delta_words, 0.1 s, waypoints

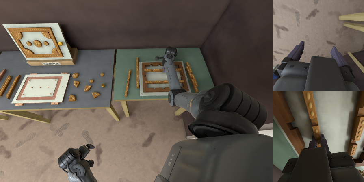R 247 787 594, 0 100 0, 3 0 -100, 16. L -319 811 -58, 0 100 0, 54 0 84, 94. Base. Head -58 64. Camera 1638, 0 90 44, 100 0 0

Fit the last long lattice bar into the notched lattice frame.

R down 6 tipaway 0 close 16 L up 1 near 1 B500500500 E503500
